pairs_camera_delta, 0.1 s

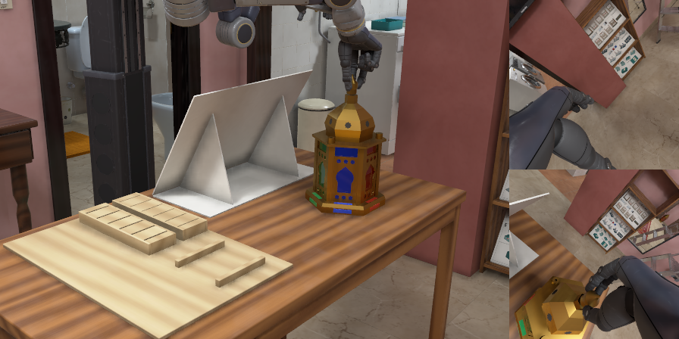R 212 -189 1379, -2 95 32, 55 -26 80, 19, tips 14 30 124, 24 64 126, 6 64 125, -9 40 61, -20 39 55. L 194 -492 2024, -1 94 33, -85 16 -50, 96, tips 15 12 123, 21 -106 124, 4 -106 125, -13 -107 122, -28 -104 102. Base. Camera 553, 1 -94 -33

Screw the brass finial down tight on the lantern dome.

R: position x=-1 y=+0 z=+1 rotation rx=-0.3 ry=+24.2 rz=+7.9 grip=-15 thumb thumb_x=+3 thumb_y=+12 thumb_z=-3 index index_x=-1 index_y=-6 index_z=-2 middle middle_x=+0 middle_y=-5 middle_z=-2 ring ring_x=+0 ring_y=+0 ring_z=-3 little little_x=+0 little_y=+0 little_z=-2 | L: position x=+0 y=+0 z=+0 | base forward=+0 left=+0 turn_left=+0.0
